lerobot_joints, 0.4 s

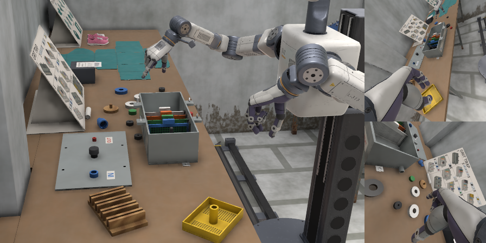R joints 36 66 -18 109 67 -76 -14, 551 -393 121, 17 -25 -95, 82 57 0, 69, tips 15 -10 124, 16 103 124, 6 44 75, -10 40 66, -21 39 60. L joints 101 98 -72 100 120 -91 -40, 380 480 251, 0 0 -100, -65 76 0, 24, tips 15 -28 124, 24 -66 125, 6 -66 125, -10 -40 66, -21 -39 60. Torso joints 588. Base. Camera 792 1525 752, -17 -90 -40, -98 18 3
{"right_j1.pos": 35.9, "right_j2.pos": 65.5, "right_j3.pos": -17.9, "right_j4.pos": 108.9, "right_j5.pos": 66.8, "right_j6.pos": -75.7, "right_j7.pos": -14.1, "right_grip.pos": 72, "right_thumb_x.pos": 14.9, "right_thumb_y.pos": -10.1, "right_thumb_z.pos": 123.7, "right_index_x.pos": 15.5, "right_index_y.pos": 103.4, "right_index_z.pos": 124.5, "right_middle_x.pos": 6.4, "right_middle_y.pos": 43.7, "right_middle_z.pos": 74.6, "right_ring_x.pos": -9.9, "right_ring_y.pos": 40.3, "right_ring_z.pos": 65.7, "right_little_x.pos": -21.3, "right_little_y.pos": 39.2, "right_little_z.pos": 59.7, "left_j1.pos": 101.2, "left_j2.pos": 97.5, "left_j3.pos": -72.0, "left_j4.pos": 99.8, "left_j5.pos": 119.7, "left_j6.pos": -91.3, "left_j7.pos": -39.7, "left_grip.pos": 25, "left_thumb_x.pos": 14.6, "left_thumb_y.pos": -27.6, "left_thumb_z.pos": 124.5, "left_index_x.pos": 23.8, "left_index_y.pos": -66.1, "left_index_z.pos": 125.4, "left_middle_x.pos": 5.8, "left_middle_y.pos": -66.3, "left_middle_z.pos": 125.2, "left_ring_x.pos": -9.9, "left_ring_y.pos": -40.3, "left_ring_z.pos": 66.0, "left_little_x.pos": -21.2, "left_little_y.pos": -38.7, "left_little_z.pos": 59.9, "t1.pos": 587.7, "forward.pos": 0.0, "left.pos": 0.0, "turn_left.pos": 0.0}

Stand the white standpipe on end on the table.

{"right_j1.pos": 45.5, "right_j2.pos": 52.4, "right_j3.pos": -27.3, "right_j4.pos": 96.7, "right_j5.pos": 62.5, "right_j6.pos": -71.0, "right_j7.pos": -36.2, "right_grip.pos": 72, "right_thumb_x.pos": 15.1, "right_thumb_y.pos": -10.4, "right_thumb_z.pos": 123.7, "right_index_x.pos": 15.5, "right_index_y.pos": 103.7, "right_index_z.pos": 124.9, "right_middle_x.pos": 6.3, "right_middle_y.pos": 43.7, "right_middle_z.pos": 74.8, "right_ring_x.pos": -10.0, "right_ring_y.pos": 40.4, "right_ring_z.pos": 65.9, "right_little_x.pos": -20.6, "right_little_y.pos": 39.5, "right_little_z.pos": 59.7, "left_j1.pos": 101.2, "left_j2.pos": 97.5, "left_j3.pos": -72.0, "left_j4.pos": 99.8, "left_j5.pos": 119.8, "left_j6.pos": -91.2, "left_j7.pos": -39.8, "left_grip.pos": 25, "left_thumb_x.pos": 14.7, "left_thumb_y.pos": -27.6, "left_thumb_z.pos": 124.5, "left_index_x.pos": 23.4, "left_index_y.pos": -66.8, "left_index_z.pos": 125.4, "left_middle_x.pos": 5.8, "left_middle_y.pos": -66.2, "left_middle_z.pos": 125.2, "left_ring_x.pos": -10.0, "left_ring_y.pos": -40.6, "left_ring_z.pos": 65.2, "left_little_x.pos": -20.9, "left_little_y.pos": -38.7, "left_little_z.pos": 60.0, "t1.pos": 587.7, "forward.pos": 0.0, "left.pos": 0.1, "turn_left.pos": 0.0}
